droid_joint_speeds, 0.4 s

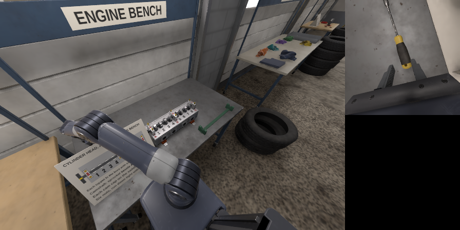R joints -27 73 42 -15 75 126, 622 220 65, -2 -29 -96, -100 7 0, 44. Torso joints 574. Base. Head -40 48. Camera 2 104 778, 51 -43 -74, -65 -76 0

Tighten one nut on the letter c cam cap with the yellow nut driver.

[0.03, 0.09, 0.18, -0.05, -0.28, -0.06, 0.60, 0.000, 0.000, 0.000, 0.000, 0.00, 0.00]
